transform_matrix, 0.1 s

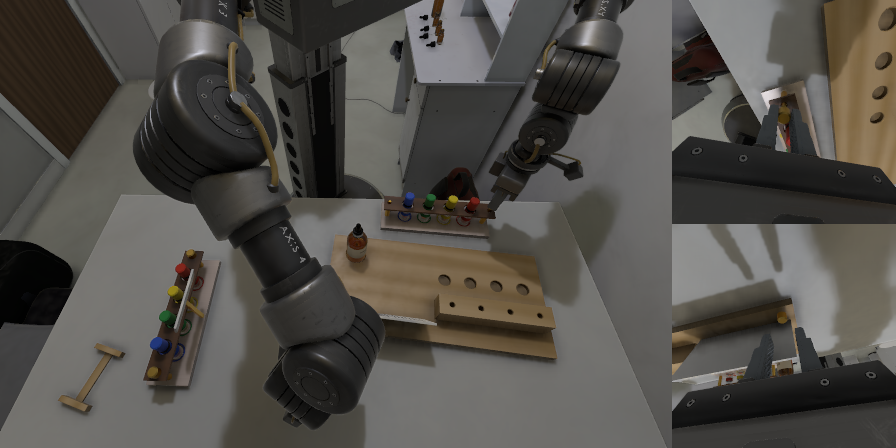R 509 -443 99, -33 37 -87, -75 -66 1, 30. L 539 22 99, 0 0 -100, 23 -97 0, 16. Base. Camera 636 -520 666, -42 34 -84, 65 76 -1
right matrix: 0.570 -0.751 -0.333 0.509 -0.653 -0.660 0.372 -0.443 -0.499 0.006 -0.867 0.099; gripper: 0.030
left matrix: 0.973 0.232 0.000 0.539 0.232 -0.973 -0.002 0.022 0.000 0.001 -1.000 0.099; gripper: 0.016
base: 0.000 0.000 0.000

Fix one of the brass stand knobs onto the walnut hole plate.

right matrix: 0.570 -0.751 -0.333 0.509 -0.653 -0.660 0.371 -0.443 -0.499 0.006 -0.867 0.099
left matrix: 0.973 0.232 0.000 0.539 0.232 -0.973 -0.002 0.022 0.000 0.002 -1.000 0.082; gripper: 0.000
